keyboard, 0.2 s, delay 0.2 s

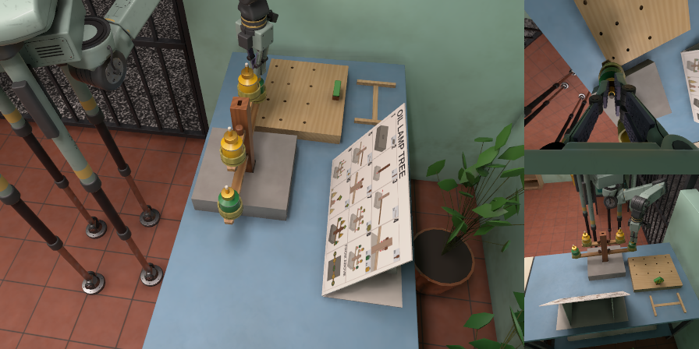R -44 790 915, -1 100 -1, 78 0 -63, 9. Base. Camera 1033, -3 82 58, 100 4 0

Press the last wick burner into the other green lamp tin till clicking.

> f1 z13
